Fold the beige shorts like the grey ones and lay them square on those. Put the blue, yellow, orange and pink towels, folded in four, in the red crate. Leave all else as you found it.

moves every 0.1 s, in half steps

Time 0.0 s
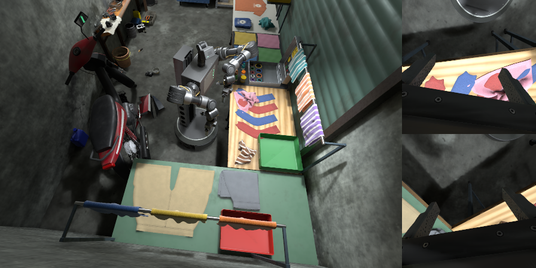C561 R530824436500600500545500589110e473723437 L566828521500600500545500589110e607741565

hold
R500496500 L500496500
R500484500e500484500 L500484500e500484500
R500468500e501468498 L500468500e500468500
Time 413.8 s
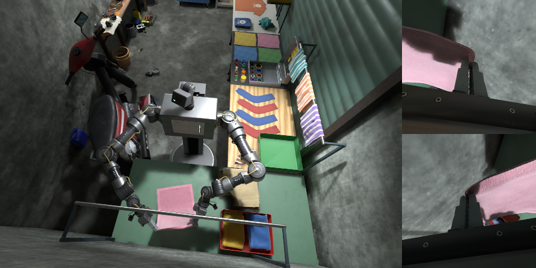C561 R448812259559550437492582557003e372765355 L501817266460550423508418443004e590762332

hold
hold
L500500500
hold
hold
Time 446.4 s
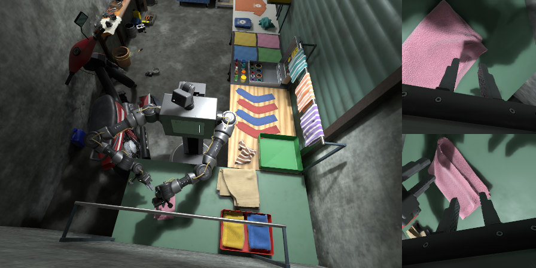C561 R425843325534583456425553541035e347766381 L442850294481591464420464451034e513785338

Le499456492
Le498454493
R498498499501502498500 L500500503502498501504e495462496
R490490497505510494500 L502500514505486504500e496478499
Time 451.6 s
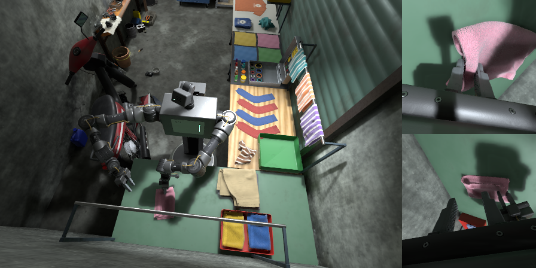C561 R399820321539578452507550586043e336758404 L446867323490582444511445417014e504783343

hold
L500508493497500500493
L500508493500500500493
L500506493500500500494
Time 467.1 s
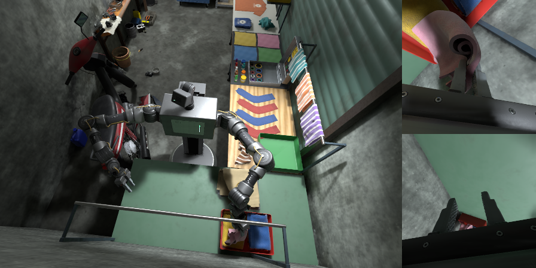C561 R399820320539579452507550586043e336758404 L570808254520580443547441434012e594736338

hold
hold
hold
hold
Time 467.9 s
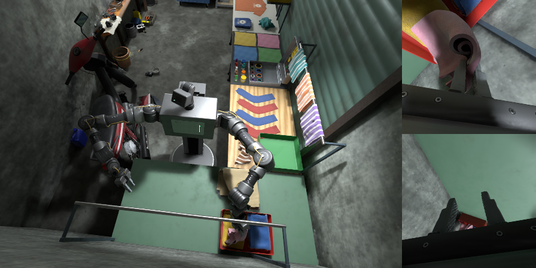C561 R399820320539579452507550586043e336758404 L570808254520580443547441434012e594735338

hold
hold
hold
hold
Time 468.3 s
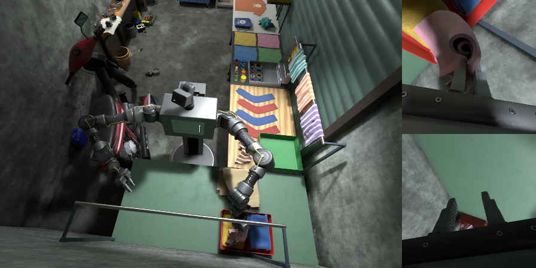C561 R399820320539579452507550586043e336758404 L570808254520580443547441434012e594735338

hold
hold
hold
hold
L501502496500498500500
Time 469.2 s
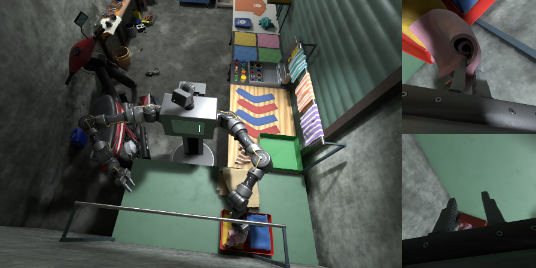C561 R399820320539579452507550586043e336758404 L570809251522578442549440437012e592737337

L502510477494492501500
L500508476494492501500
L499506477493492500500
L500506476493492500500
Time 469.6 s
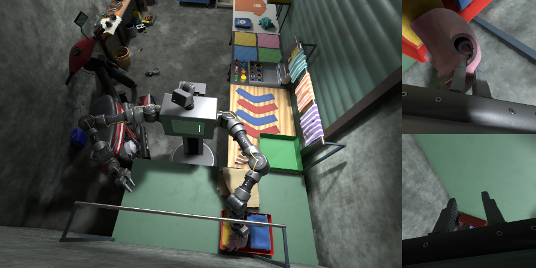C561 R399820320539579452507550586043e336758404 L571812245525576440553437443012e588740334

L500504476492490501500
L500504476492488504500
L500502476492488504500
L500500476492488501500
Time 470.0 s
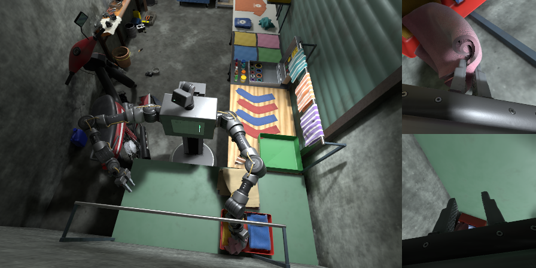C561 R399820320539579452507550586043e336758404 L571812240528573438559436451012e584743332

L500502476492488501500
L500502480493490502500
L501500486494492501500
L500498493497496500500
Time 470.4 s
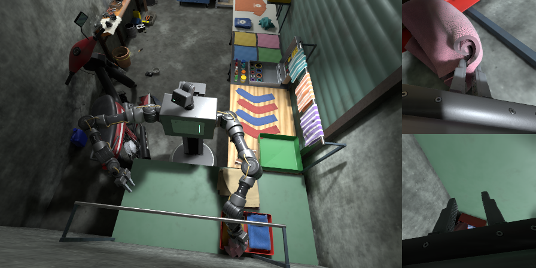C561 R399820320539579452507550586043e336758404 L571813236532571437563434458012e579746330

hold
hold
hold
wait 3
L500498500499498502500
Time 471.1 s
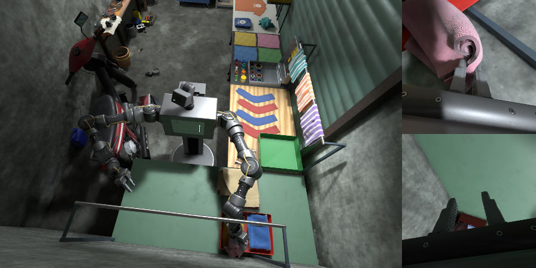C561 R399820320539579452507550586043e336758404 L571813236532571437563435458012e579746330

L501494498
L500490497499496502500
L498488496499496502500
L498488496499496502500
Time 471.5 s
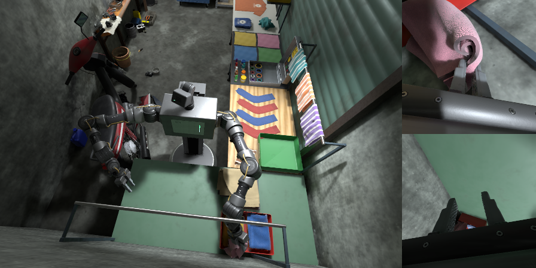C561 R399820320539579452507550586043e336758404 L570811235532571437565435460012e578746330

L498488496499496502500
L498488496499496502500
L500492497
hold
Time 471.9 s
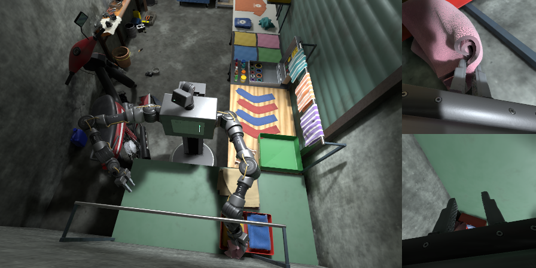C561 R399820320539579452507550586043e336758404 L570809234533571438566436461012e576745330

L500498500
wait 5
L499504502
L499510502
L500516500
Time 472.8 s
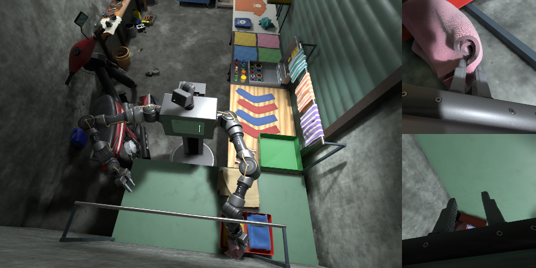C561 R399820320539579452507550586043e336758404 L570809234533571438566436461012e576746329

L500520500501502498500
L500518500501504498500
L499514502501508498500e506498502
L500510510502514497500
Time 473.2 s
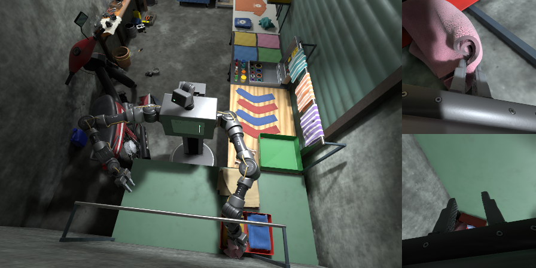C561 R399820320539579452507550586043e336758404 L570814234532571437564435459012e577747329

L500506520504522495500
L502504528505526496500
L504506532505528496500
L502506534507528498500
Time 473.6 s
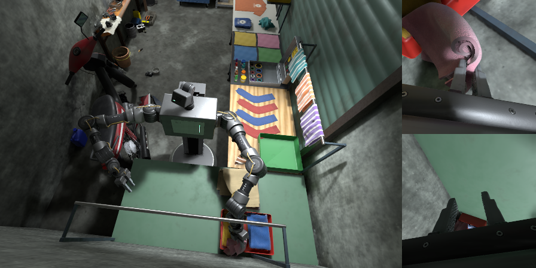C561 R399820320539579452507550586043e336758404 L570815239523572435554435447012e587744333

L502510534508530496500
L502510534510532497500
L502514534510534497500
L502518534511534495500
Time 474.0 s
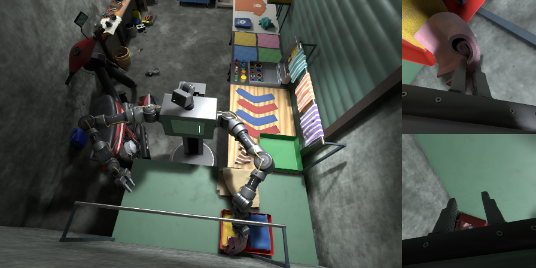C561 R399820320539579452507550586043e336758404 L570817246510576435539437432012e598743338

L502520534511534495500e546514521
L502520534511532498500
L504522535512528501500
L504526535512524501500
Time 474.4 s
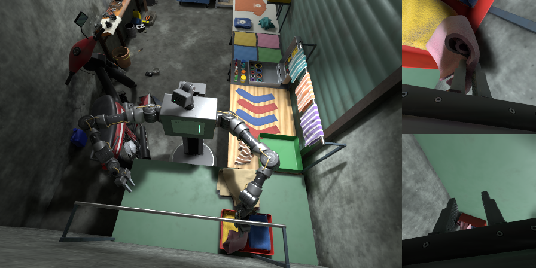C561 R399820320539579452507550586043e336758404 L571822253498580441521442421012e607745342

L503530537512522501500
L503532537512518501500
L502532534510518503500
L502528528509516501500
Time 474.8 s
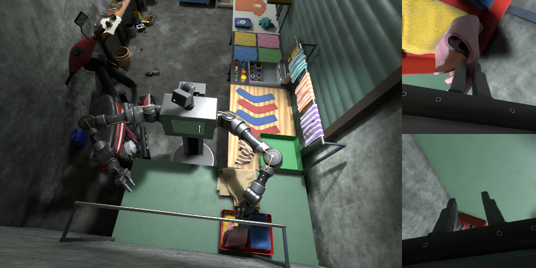C561 R399820320539579452507550586043e336758404 L572828261489585448510449415012e612748345

L502522521506512502500
L501512513504506501500
L501504506
hold
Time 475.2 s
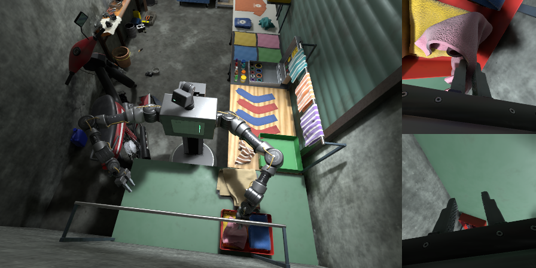C561 R399820320539579452507550586043e336758404 L572831264486586451505452413012e613749346

hold
hold
hold
hold
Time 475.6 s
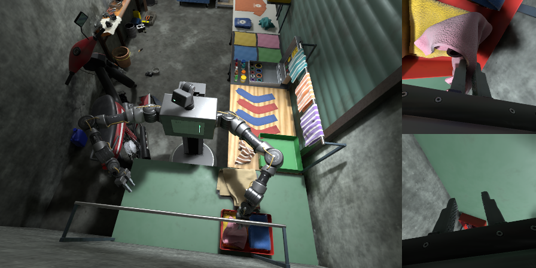C561 R399820320539579452507550586043e336758404 L572831264486586451505452413012e613749346

hold
hold
hold
hold
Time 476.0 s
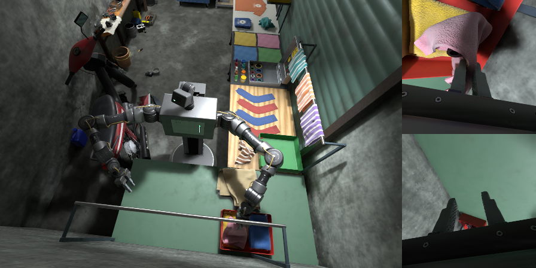C561 R399820320539579452507550586043e336758404 L572831264486586451505452413012e613749346

hold
L501502506
L501506513497500500500
L500510520496500499500
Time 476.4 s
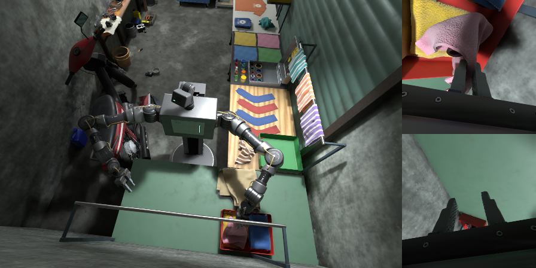C561 R399820320539579452507550586043e336758404 L572832265486586451506451413012e614749347

L502512524494502501500
L501514526494502501500
L503516527494502501500e527520520
L502516524494502498500e524522518
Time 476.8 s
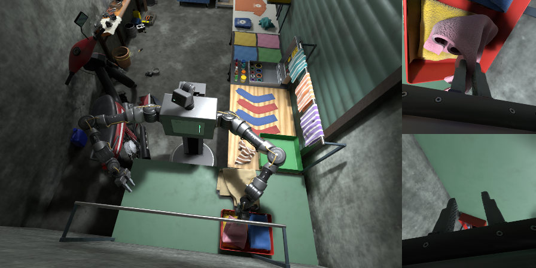C561 R399820320539579452507550586043e336758404 L572835270485584448505448415012e619752350

L504516522496502499500
L501516523496502499500
L501518523494502501500
L502522524
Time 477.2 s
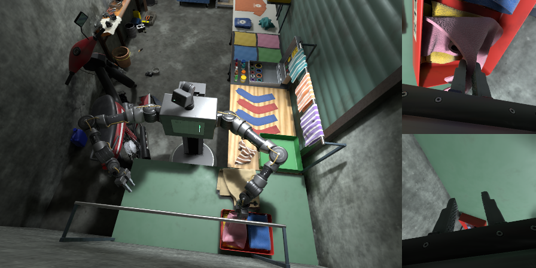C561 R399820320539579452507550586043e336758404 L573838274485582445503445417012e623756354

L502522521497502500500
L503518517
L501514513497502500500
hold
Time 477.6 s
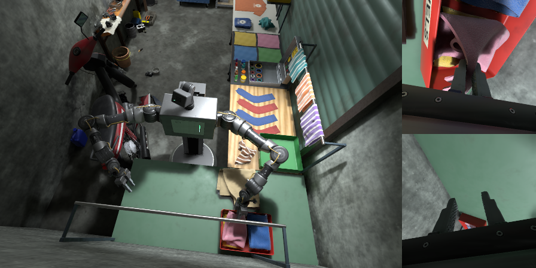C561 R399820320539579452507550586043e336758404 L573842278484581443503443418012e625758356

hold
hold
hold
hold
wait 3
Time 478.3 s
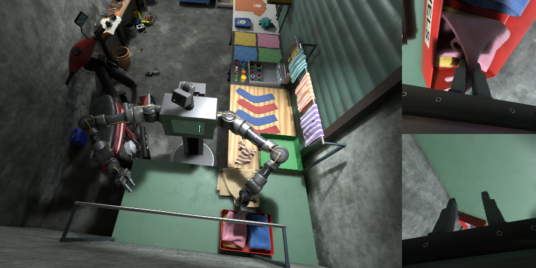C561 R399820320539579452507550586043e336758404 L573842278484581443503443418012e626759356

L503504500504502498500
L506508499508504499500
L507514498513506499500
L508520496517506500500
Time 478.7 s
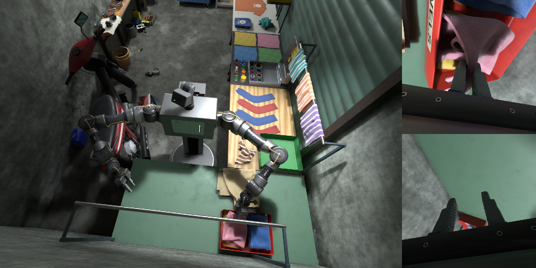C561 R399820320539579452507550586043e336758404 L574844278483584448500447415012e624758355

L510522497519506501500
L508522499520506500500
L507522498518506499500
L507524498518506499500
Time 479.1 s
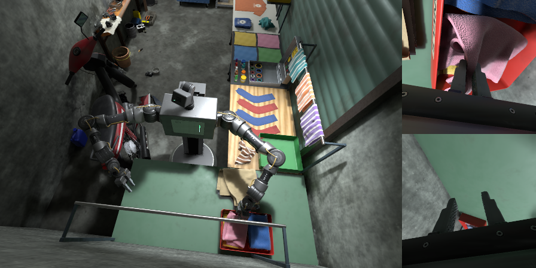C561 R399820320539579452507550586043e336758404 L576849277481590462496460408012e620759351

L506524499520504500500
L506522499521504498500
L503518500517504497500
L502514501511502498500
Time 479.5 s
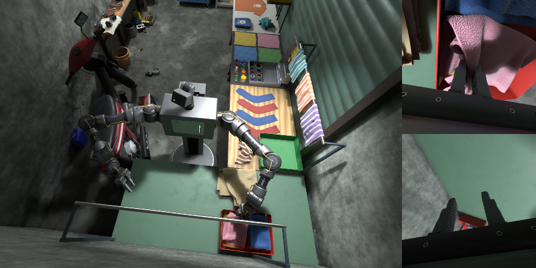C561 R399820320539579452507550586043e336758404 L577854277481595474493473404012e614760345

L502508501
hold
hold
hold
L500498500502500501508
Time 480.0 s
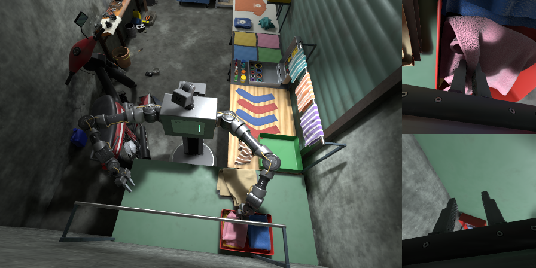C561 R399820320539579452507550586043e336758404 L577854277481595476493474404012e613760345

L500498500504500501517
L500496500506500499500
L500494500506500499511
L500492500
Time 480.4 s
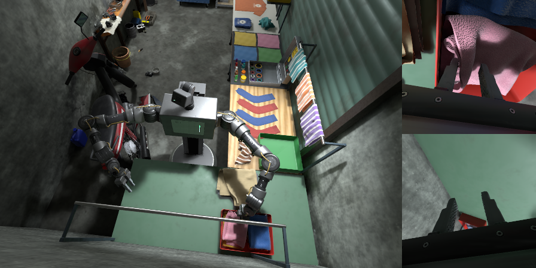C561 R399820320539579452507550586043e336758404 L577853277481596479493477403036e612759344

L500490503503500500507e491484496
L499488504503502500500e492482497
L500484503e500488500
L500478503
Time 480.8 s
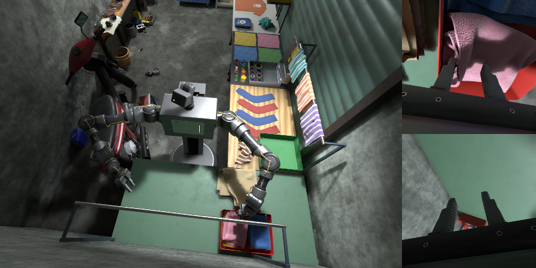C561 R399820320539579452507550586043e336758404 L576851278481596481492479403043e611757343

L502474504500498500503
L501466508
L500456507497500500500
L497454508
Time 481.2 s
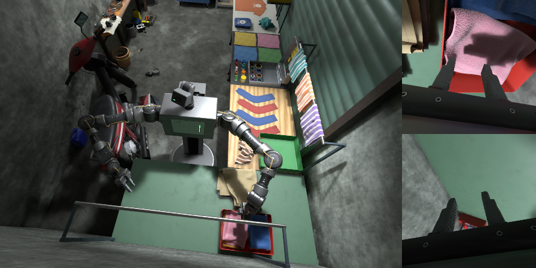C561 R399820320539579452507550586043e336757404 L577844279481596480493478403046e613753345

L496452509496502502500
L487448511492502504500
L476442512488502506500
L463442517488502506500
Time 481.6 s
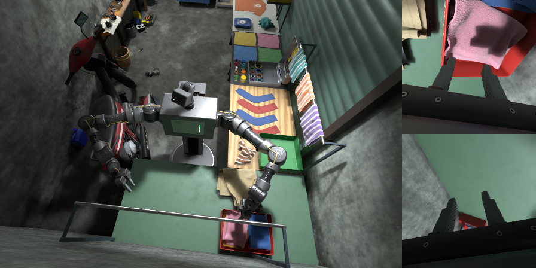C561 R399820320539579452507550586043e336757404 L574833281479594475492472404046e618748350

L453444520488502506500e515472523
L446450520487502508500
L446460520490502507500
L465476514494500505500
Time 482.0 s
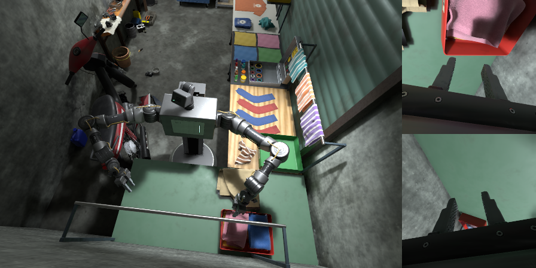C561 R398820320539579452507550586043e336758404 L563822285473590466493463407046e620744354

hold
hold
hold
hold
